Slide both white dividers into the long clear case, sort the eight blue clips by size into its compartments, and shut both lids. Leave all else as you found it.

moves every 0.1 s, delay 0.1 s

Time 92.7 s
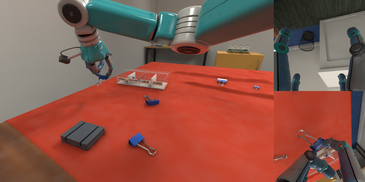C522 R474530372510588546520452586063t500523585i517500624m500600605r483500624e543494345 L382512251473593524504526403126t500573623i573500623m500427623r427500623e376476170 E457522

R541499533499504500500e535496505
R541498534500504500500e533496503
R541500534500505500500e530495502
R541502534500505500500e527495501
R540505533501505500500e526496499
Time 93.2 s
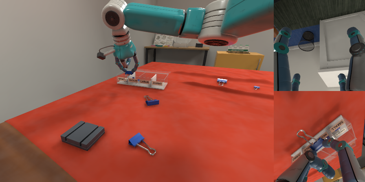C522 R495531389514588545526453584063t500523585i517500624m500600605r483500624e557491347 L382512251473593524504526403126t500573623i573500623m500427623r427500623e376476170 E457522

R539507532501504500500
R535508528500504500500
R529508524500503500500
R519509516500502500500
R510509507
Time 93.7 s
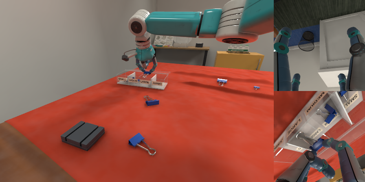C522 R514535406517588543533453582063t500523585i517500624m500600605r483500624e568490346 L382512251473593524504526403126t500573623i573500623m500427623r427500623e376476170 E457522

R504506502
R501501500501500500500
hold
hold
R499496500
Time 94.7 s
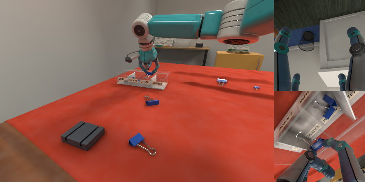C522 R516537408518588544533453582063t500523585i517500624m500600605r483500624e568491346 L382512251473593524504526403126t500573623i573500623m500427623r427500623e376476170 E457522

Ri508500500r492500500
Ri506500499r494500499
Ri506500499r494500499
Ri507500499r493500499
Ri509500500r491500500
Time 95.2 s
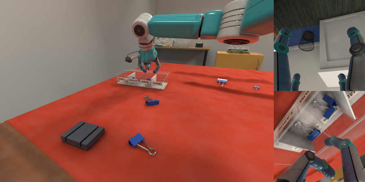C522 R516537408518588544533453582063t500523585i523500623m500600605r478500623e568491346 L382512251473593524504526403126t500573623i573500623m500427623r427500623e376476170 E457522

Ri510500501r490500501
Ri508500501r491500501
Ri505500500
Rr497500500
hold
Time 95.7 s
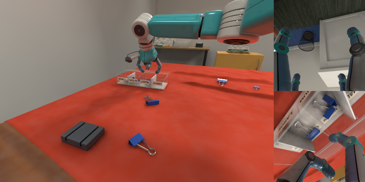C522 R516537408518588544533453582063t500523585i534500623m500600605r465500624e568491346 L382512251473593524504526403126t500573623i573500623m500427623r427500623e376476170 E457522

Ri501500500
hold
R500498499t500500498
R500493497499499500500
R500488492499498500500
R501488482498495500500
R501492471496491500500
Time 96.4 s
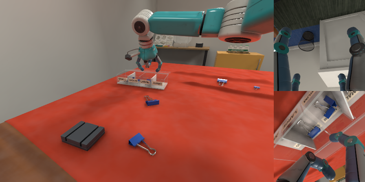C522 R516534406517589543531454583063t500523583i534500623m500600605r465500624e569490346 L382512251473593524504525403126t500573623i573500623m500427623r427500623e376476170 E457522

R500495461494488501500t500500501
R500498454493486501500
R500500452493484500500t500500502
R499501452493483500500t500500501e519492495
R499501452492483500500
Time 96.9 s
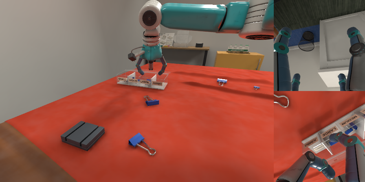C522 R515533383506593536508463593063t500523585i534500623m500600605r465500624e581488344 L382512251473593524504525403126t500573623i573500623m500427623r427500623e376476170 E457522

R500502451492483500500t500500498
R500505452493484501500
R499507455493486501500
R499508462494487500500
R500510470495489500500
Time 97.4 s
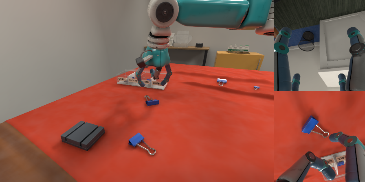C522 R514537355495597523478476594063t500523583i534500623m500600605r465500624e589486341 L382512251473593524504526403126t500573623i573500623m500427623r427500623e376476170 E457522

R500511481496494500500t500500501
R500510490498497500500
R500506496t500500502
hold
hold
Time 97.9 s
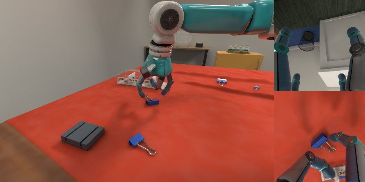C522 R514541350494598520471479594063t500523585i534500623m500600605r465500624e590488340 L382512251473593524504526403126t500573623i573500623m500427623r427500623e376476170 E457522

Rt500500498
R500500500
R500506502
R500512505
R500514505
R500512502t500500501
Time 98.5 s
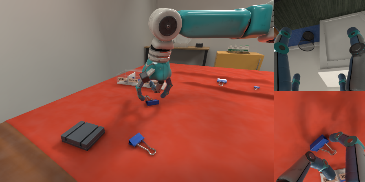C522 R514545351494598520471479594063t500523583i534500623m500600605r465500624e590490340 L382512251473593524504526403126t500573623i573500623m500427623r427500623e376476170 E457522

R501506500
R501501500t500500502
R501499500500499500500
hold
Rt500500498
